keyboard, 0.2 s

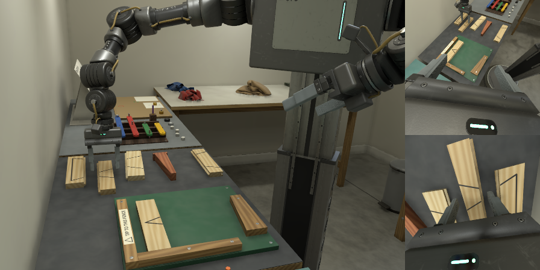R -296 455 1021, 4 99 -13, -96 0 -29, 66. L 212 155 665, -62 58 53, 75 22 63, 110. Base. Camera 1361, 1 32 95, 100 -4 0

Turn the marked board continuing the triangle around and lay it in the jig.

R> a1 f15 w1
